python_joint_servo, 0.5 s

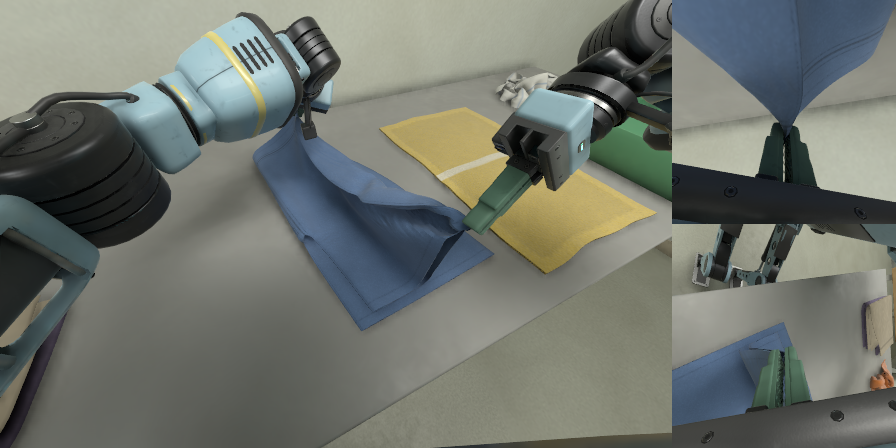R joints 128 57 -75 110 -44 88 -146, 411 -175 168, -37 56 -74, -28 69 67, 5. L joints 129 -4 -89 40 51 -71 45, 802 56 120, 70 20 -69, -3 97 26, 4. Torso joints 282. Base. Head -3 49. Camera 229 -4 379, 66 -3 -75, -5 -100 0
right.servo_j([2.226, 0.989, -1.308, 1.914, -0.762, 1.537, -2.542])
right.gripper.move(0.005)
left.servo_j([2.253, -0.061, -1.553, 0.694, 0.883, -1.244, 0.784])
left.gripper.move(0.004)
torso.move(0.282)
base.move(0.000, 0.000, 0.000)
head.move(-0.051, 0.852)

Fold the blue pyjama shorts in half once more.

right.servo_j([2.129, 1.082, -1.311, 1.884, -0.829, 1.537, -2.692])
right.gripper.move(0.006)
left.servo_j([2.208, -0.090, -1.559, 0.658, 0.851, -1.156, 0.769])
left.gripper.move(0.006)
head.move(-0.049, 0.852)
